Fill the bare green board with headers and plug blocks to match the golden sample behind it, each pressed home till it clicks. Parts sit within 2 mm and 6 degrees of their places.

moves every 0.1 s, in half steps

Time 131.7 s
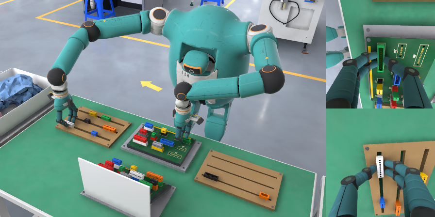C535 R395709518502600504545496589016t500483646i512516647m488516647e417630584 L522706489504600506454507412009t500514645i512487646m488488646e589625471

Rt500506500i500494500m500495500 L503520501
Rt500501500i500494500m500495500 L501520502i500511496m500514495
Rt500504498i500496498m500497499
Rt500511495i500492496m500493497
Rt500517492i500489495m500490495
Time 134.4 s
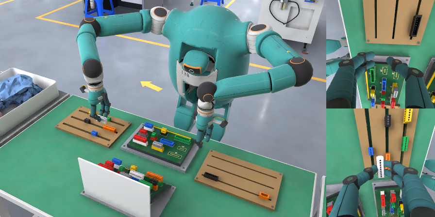C535 R438691505502600505545495589010t500487645i512513647m488513646e420623575 L542695469504600506454507412026t500522645i512479647m488479646e610617471

R597502470501500497500e522506449 L573502426498498501500e561488510
R597500470 L574500425
R599502471 L574504425
R600500468 L573500423
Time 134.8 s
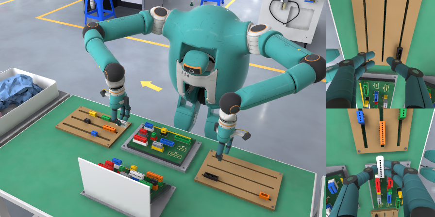C535 R460691498502600505545494589010t500487645i512513647m488513646e425624563 L558695453503600506454506411026t500522645i512479647m488479646e623616473

R597502470502500499500 L573500426
R597502470e545504437 L573502428497498499500
R598500469 L573502426
R599500471 L574502425
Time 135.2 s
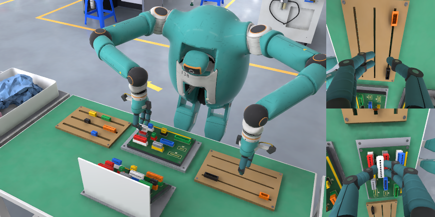C535 R481691491503600506545493589010t500487645i512513647m488513646e435626549 L575695436503600505455506411026t500522645i512479647m488479646e630616476

R597500470 L573502426
R589502472 L567508433
R581504475 L558518442
R563516482 L536534464
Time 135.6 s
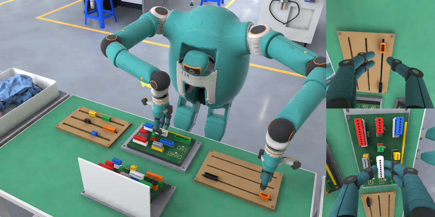C535 R501692485503600506545493589010t500487645i512513647m488513646e448628538 L589697423503600505455506411026t500522645i512479647m488479646e632619476

R543526488e534510479 L516546483497498499500e491516496
R520528495 L504538494
R505520497 L499524498
R498514501 L499514503
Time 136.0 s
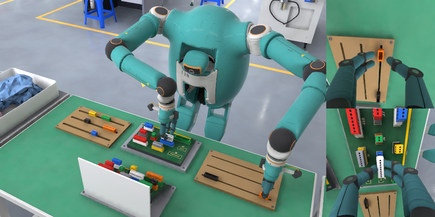C535 R504697484503600506545493589010t500487645i512513647m488513646e453630535 L590705421503600504456505410026t500522645i512479647m488479646e630622475

hold
L500500500
R500500500
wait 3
R503502501
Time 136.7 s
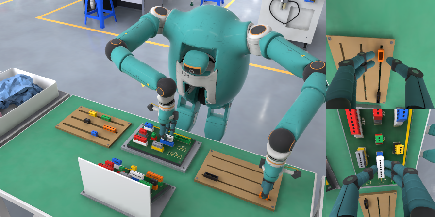C535 R504698484503600506545493589010t500487645i512513647m488513646e453631535 L590705421503600504456505410026t500522645i512479647m488479646e630622475

hold
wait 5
L500502500
R498502501 L500504500
R499506503498502501500 L500508500
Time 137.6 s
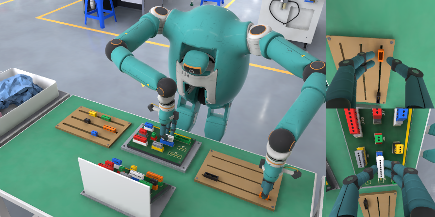C535 R504698484503600506545493589010t500487645i512513647m488513646e453631535 L590705421503600504456505410026t500522645i512479647m488479646e630623475

R501508502 L500510500
R500510500 L500510500
R499510498 L500510500
R500510500 L500510500
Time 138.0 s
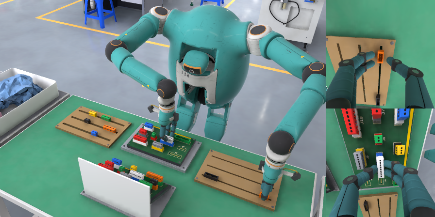C535 R504700484502600505545494589010t500487645i512513647m488513646e453632535 L590707421503600504456505410026t500522645i512479647m488479646e630624475

R500510500 L500510500
R500508500 L500510500
L500510500
L500508500
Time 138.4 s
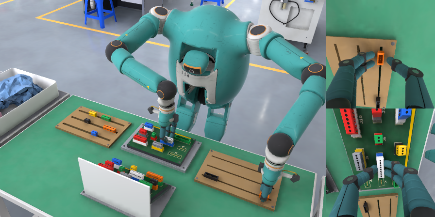C535 R504701484502600505545494589009t500487645i512513647m488513646e453632535 L590709422503600504456505410026t500522645i512479647m488479646e629625475

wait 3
Rt500515493m500488495
hold
L499498498
hold
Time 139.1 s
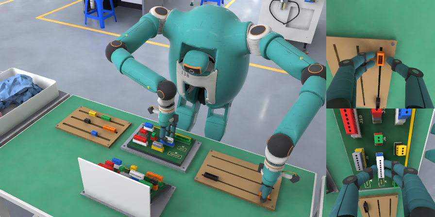C535 R504701484502600505545494589009t500487645i512513647m488513646e453633535 L590710421503600504456505410026t500522645i512479647m488479646e629625475

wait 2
R500508500 Lt500495500i500506500m500505500
R500514500
R500518500 Lt500495500i500506500
R501520502 Lt500495500i500506500m500505500
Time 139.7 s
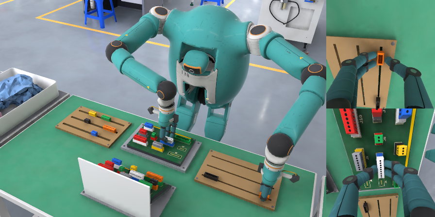C535 R504701484502600505545495589009t500487645i512513646m488513646e453633535 L590710422503600504456505410017t500518645i512484647m488483646e629625475

R501522502 Lt500495500i500506500m500505500
L501500497t500495500i500506499m500505500
Lt500497499i500503499m500502499
Lt500491496i500507496m500506497
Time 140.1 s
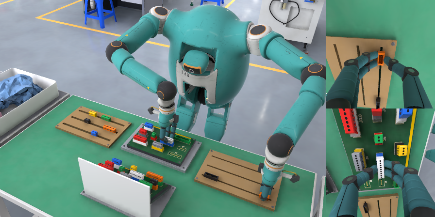C535 R504702484502600505545495589009t500487645i512513646m488513646e453633535 L590710422503600504456505410012t500515646i512487647m488486647e629625475

Lt500485493i500512495m500510496
Lt500484492i500513494m500512495
R500518500t500512495i500491496m500491497 L499496498t500484493i500513495
R500510500t500504499i500497499m500497499 L499484498
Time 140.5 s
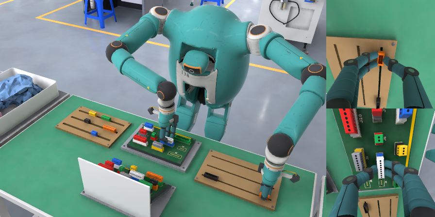C535 R504702484502600505545495589009t500487645i512514646m488514646e453633535 L590709422503600504456505410010t500514645i512487647m488486646e629625475

R501502502t500499500i500501500m500501500 L499470498
R501502502t500498500i500501500m500502500 L499446498
R501500502t500497500i500503500m500503500 L496430504
R500488500t500496500i500504500m500504500 L471434523
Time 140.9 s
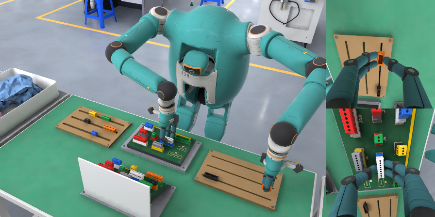C535 R504701484502600505545494589015t500484645i512516646m488516646e453633535 L589697422503600504456505410010t500514645i512487647m488486646e631620476

R495474503t500494500i500506500m500505500 L443454546502500499500
R470468512 L428478558
R442470522 L422494563
R419484534m500501501e436480547 L419500565503500501500
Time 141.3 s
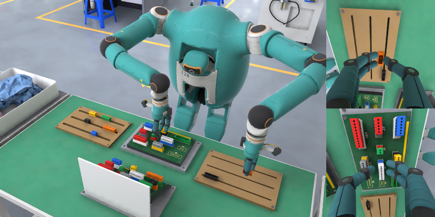C535 R496695488502600505545495589025t500479645i512521646m488520646e447630539 L573692435503600504456505410010t500514645i512487647m488486646e629616476

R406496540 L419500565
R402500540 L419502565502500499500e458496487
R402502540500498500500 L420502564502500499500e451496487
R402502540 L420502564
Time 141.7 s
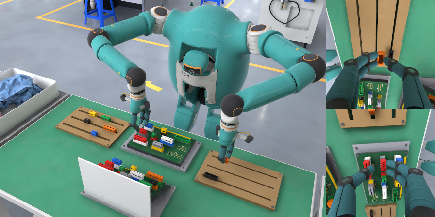C535 R474695497502600504545495589026t500478645i512521646m488521647e432627553 L555692449504600505456506410010t500513645i512487647m488486646e621615473

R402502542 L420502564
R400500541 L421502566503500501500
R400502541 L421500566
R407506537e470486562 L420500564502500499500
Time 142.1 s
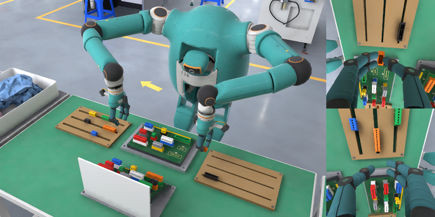C535 R452695506503600505545495589026t500478645i512521646m488521647e422625569 L537692463504600506456507410006t500512644i512489646m488488646e608616471

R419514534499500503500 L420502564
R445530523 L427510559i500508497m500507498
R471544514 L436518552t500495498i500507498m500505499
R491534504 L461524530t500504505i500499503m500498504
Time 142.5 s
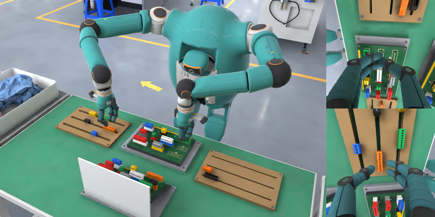C535 R442702510502600504545495589026t500478645i512521646m488521647e419626577 L522695476504600506456507411000t500503641i512496644m488495644e593619471

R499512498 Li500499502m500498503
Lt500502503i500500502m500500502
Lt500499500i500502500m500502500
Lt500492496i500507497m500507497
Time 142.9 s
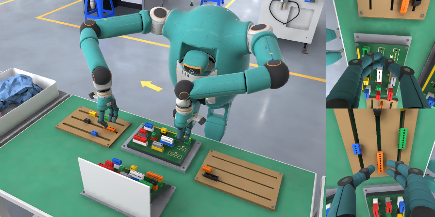C535 R442702510501600504545496589026t500478645i512521646m488521647e419626577 L522696476504600506456507410000t500506645i512496647m488494646e591620471

L500500500500498500500t500491496
R500500500 L504500496500494500500t500503499i500496499m500496499
L511500490500488500500t500520501i500480501m500483501
L517502485498480501500t500529501i500474501m500477501
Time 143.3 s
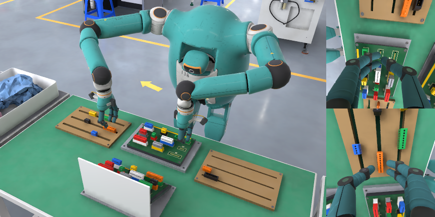C535 R442702510501600504545496589026t500478645i512521646m488521647e419627577 L523696474503600506462507408009t500514645i512487646m488488646e592620471

L521502479497472499500i500476501m500476501
L525502474497466499500i500485500
L527502473497464499500t500505500
L527502473497464499500
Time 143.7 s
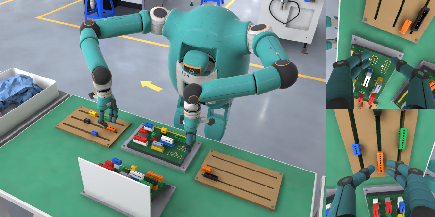C535 R442702510501600504545496589026t500478645i512521646m488521647e419626577 L529696469503600504487505401048t500533645i512468647m488468646e598619470

L527502473498464501500
L528502475498464501500
L530502474497464499500
L527502473499464498500
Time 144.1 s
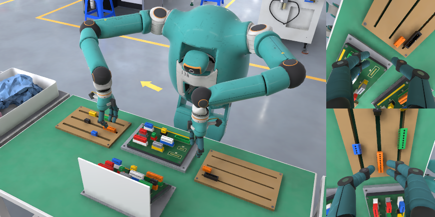C535 R442702510501600504545496589026t500478645i512521646m488521647e419626577 L535697463502600503515503401048t500533645i512468647m488468646e604619470

L527502473500464500500
L527502473498464501500
L527504473497464499500
L527506473497464499500
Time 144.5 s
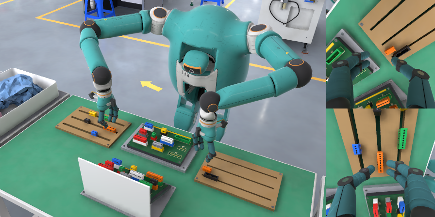C535 R442702510501600504545496589026t500478645i512521646m488521647e419626577 L541697457501600502542502409048t500533645i512468647m488468646e609619471

L524510477497466499500
L521516480497468499500
L515520486497470499500
L507520492498474501500
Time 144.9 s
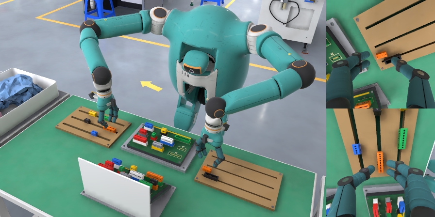C535 R442702510501600504545496589026t500478645i512521646m488521647e419627577 L545701453501600501563500422048t500533645i512468647m488468646e613620471

L501518497498480501500e497502499
L500514500500486500500
L500508500500492500500
L500504500
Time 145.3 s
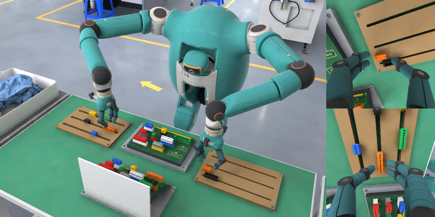C535 R442702510501600504545496589026t500478645i512521646m488521647e419627577 L545704453501600500570500429048t500533645i512468647m488468646e612621471

hold
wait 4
L500504500
L501508502
L503510501
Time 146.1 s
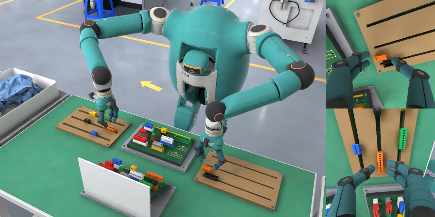C535 R442702510501600504545496589026t500478645i512521646m488521647e419627577 L545705453501600500570500428048t500533645i512468647m488468646e612621471

L502510499500498500500
L500512500
L500512500
L502510499
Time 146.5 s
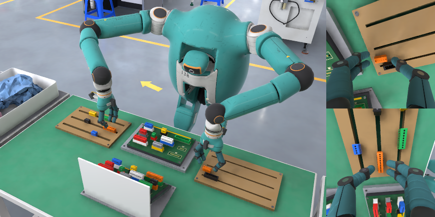C535 R442702510501600504545496589026t500478645i512521646m488521647e419627577 L545707453501600500570500429048t500533645i512468647m488468646e612623471

L500510500
L500510500
L500510500
L500510500
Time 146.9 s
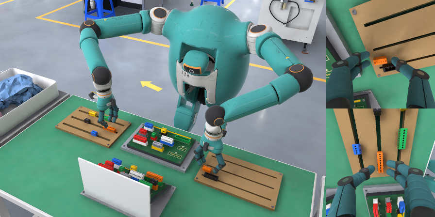C535 R442702510501600504545496589026t500478645i512521646m488521647e419627577 L545709453501600500570500429048t500533645i512468647m488468646e612624471

L500510500
L500508500
hold
hold
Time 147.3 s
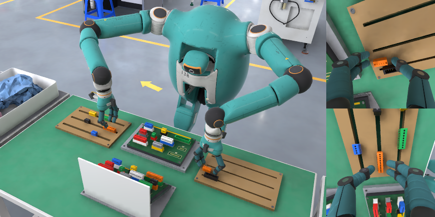C535 R442702510501600504545496589026t500478645i512521646m488521647e419627577 L545711453501600500570500429048t500533645i512468646m488468646e611625471

hold
Lt500492500i500508500m500508500
Lt500488500i500512500m500512500
Lt500488500i500512500
Lt500498500i500501500m500501500
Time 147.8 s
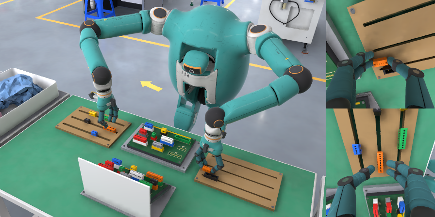C535 R442702510501600504545496589026t500478645i512521646m488521647e419627577 L545711453501600500570500429028t500523646i512478647m488477647e611625471

Lt500496499i500503499m500503499
Lt500490497i500507498m500508498
Lt500483494i500513496m500514496
hold
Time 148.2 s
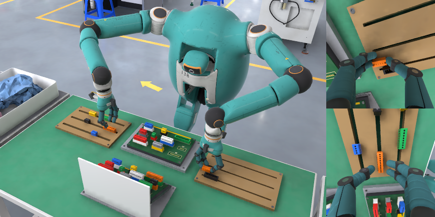C535 R442702510501600504545496589026t500478645i512521646m488521647e419627577 L545711453501600500570500429021t500519644i512486644m488476647e611625471

Li500508498m500516495
Lt500488496m500518495
hold
hold
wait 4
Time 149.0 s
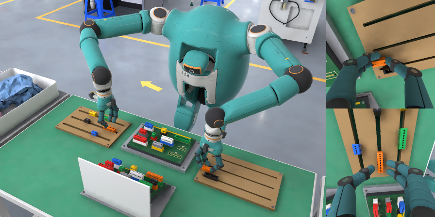C535 R442702510501600504545496589026t500478645i512521646m488521647e419627577 L545711453501600500570500429017t500518644i512491643m488476647e611625471

L501502502
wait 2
L500498500
L500492500
L498482501t500488496i500501500m500520494
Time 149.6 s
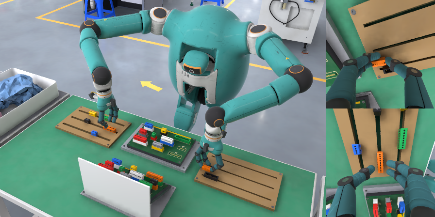C535 R442702510501600504545495589026t500478645i512521646m488521647e419627577 L546709453501600500570500429017t500518644i512491643m488476647e612624471

L498478501500498500500
L499482498504488498500
L501488497509478496500
L499490498511472495500
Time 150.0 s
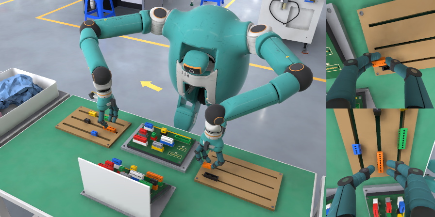C535 R442702510501600504545496589026t500478645i512521646m488521647e419627577 L545706453503600505578501438017t500518645i512492643m488476647e611623471

L499488498511468495500
L499488498513466496500
L499488498514466497500
L501490497514466497500
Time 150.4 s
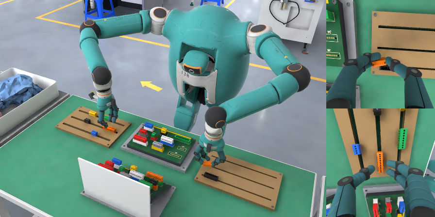C535 R442702510501600504545496589026t500478645i512521646m488521647e419627577 L545703453503599515592504460017t500518645i512492643m488476647e609623471

L502488499513466498500
L502490499513466500500
L504490500513466500500
L505492502514466502500
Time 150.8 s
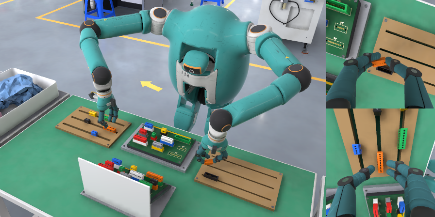C535 R442702510501600504545496589026t500478645i512521646m488521647e419627577 L546701453498597525599506486017t500518645i512492643m488476647e610624471

L507492501514466502500
L509494504513466504500
L510494506513466504500
L512496505513466504500
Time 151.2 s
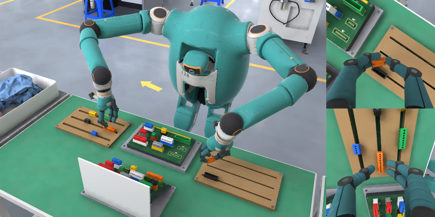C535 R442702510501600504545496589026t500478645i512521646m488521647e419627577 L547699455487593534599509513017t500518645i512492643m488476647e615624471

L510496506513466507500
L512498505513466507500
L512500505513466507500
L513500507511466508500
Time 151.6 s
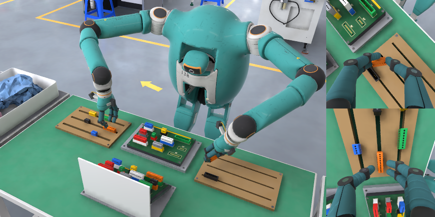C535 R442702510502600504545496589026t500478645i512521646m488521647e419627577 L550699456473589537591512539017t500518645i512492643m488476647e623625473

L513500507511466508500
L513500507512466510500e541494515
L511502508510466511500e539486516
L513502507508466512500e537472515
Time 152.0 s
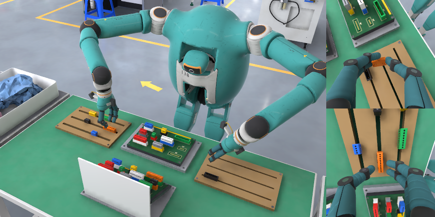C535 R442702510501600504545496589026t500478645i512521646m488521647e419626577 L552699458457584534577514562017t500518645i512492643m488476647e633623477

L513502507508466512500e529462514
L513500507508466512500e528462515
L513500507506466513500e529468517
L513506509506466513500e531480518
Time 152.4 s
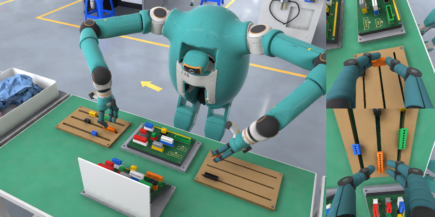C535 R442702510502600504545495589026t500478645i512521646m488521647e419627577 L554699459442578525556516581017t500518645i512492643m488476647e639616480

L513502507504466513500e532486520
L513504507504468513500e533492522
L511504508502466513500e534492523
L511508508502466513500e530496521
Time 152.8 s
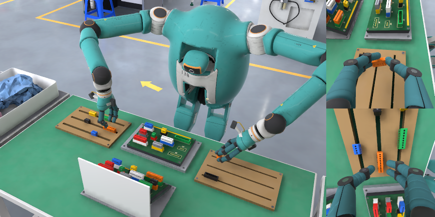C535 R442702510501600504545496589026t500478645i512521646m488521647e419626577 L556700461430571510532519593017t500518645i512492643m488476647e646613485

L509508509501466515500m500521493e528502520
L506510508501466515500e530512521
L504510504500468513500e530526521
L503514505499470512500e530536521
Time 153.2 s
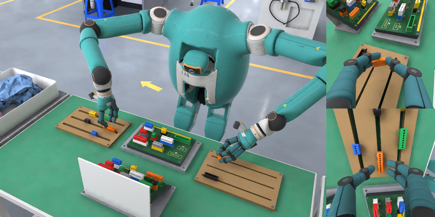C535 R442702510502600504545495589026t500478645i512521646m488521647e419627577 L557702462423563491505520598017t500518645i512492643m488476647e653616489

L502510504498472510500
L502510504498476510500
L499512503496476511500
L499510503496474511500
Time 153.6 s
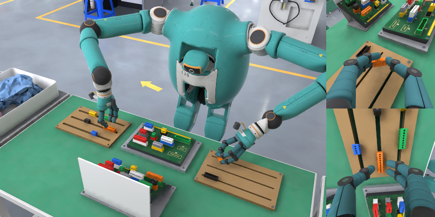C535 R442702510502600504545495589026t500478645i512521646m488521647e419626577 L557704462422557475485522596017t500518645i512492643m488476647e660627495

L499508503496472511500
L499510503495470512500
L501510502495472512500e521580541
L501508502496476509500e516576541
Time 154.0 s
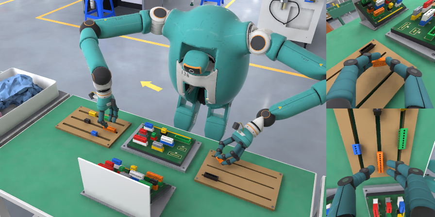C535 R442702510502600504545495589026t500478645i512521646m488521647e419627577 L557706462425550457463523590017t500518645i512492643m488476647e665642503

L500506500496482506500e510558533
L498502501497488504500
L501504502499492503500
hold
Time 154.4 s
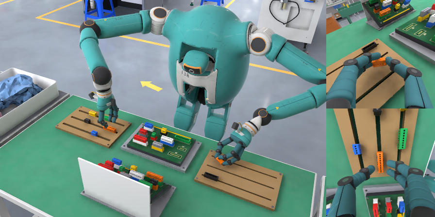C535 R442702510501600504545496589026t500478645i512521646m488521647e419627577 L557707462428547450455523586017t500518645i512492643m488476647e666650508

L500502500498500501500
hold
hold
Lt500489496m500521492
hold
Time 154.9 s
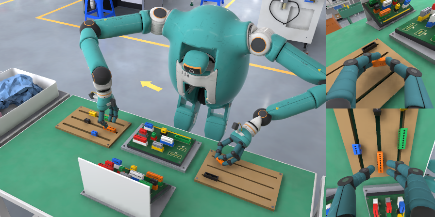C535 R442702510501600504545496589026t500478645i512521646m488521647e419627577 L557707462427547450455524586017t500518645i512492643m488476647e666651508

hold
hold
L500504500
L500508500
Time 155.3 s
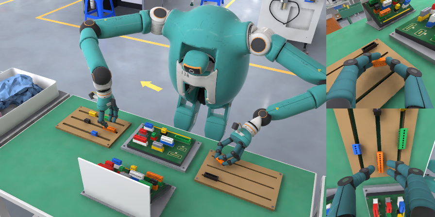C535 R442702510501600504545496589026t500478645i512521646m488521647e419627577 L557707462427547450455524586017t500519645i512492643m488477647e666652508

L500508500
L500508500
L500506500
L500504500
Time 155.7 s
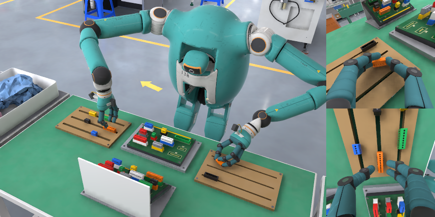C535 R442702510501600504545496589026t500478645i512521646m488521647e419627577 L557709462427547450455524586017t500519645i512492643m488477647e666653509

hold
hold
Lm500519493
Lt500495498m500510497
Lt500501500m500500501
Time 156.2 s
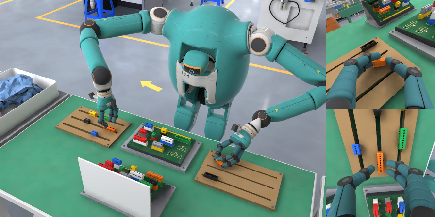C535 R442702510501600504545496589026t500478645i512521646m488521647e419627577 L557709462427547450455524586018t500519645i512492643m488476647e666653509

Lt500502500i500498500m500498500
Lt500502500i500497500m500497500
Lt500503500i500495500m500497499
Lt500509500i500485502m500492499
